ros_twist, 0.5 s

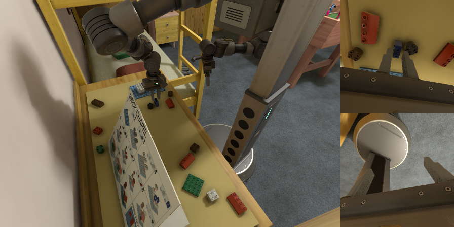R 230 16 21, -11 -14 -98, 67 -74 3, 110. L 252 410 65, 0 0 -100, 27 96 0, 22. Base. Camera -339 788 665, 54 -43 -72, -64 -77 -1

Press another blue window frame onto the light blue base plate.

right_twist: {linear: {x: 0.000, y: 0.000, z: 0.000}, angular: {x: 0.00, y: 0.00, z: 0.00}}
right_gripper: {position: 0.110}
left_twist: {linear: {x: 0.000, y: -0.001, z: -0.030}, angular: {x: 0.00, y: 0.00, z: 0.00}}
left_gripper: {position: 0.000}
cmd_vel: {linear: {x: 0.000, y: 0.000}, angular: {z: 0.000}}
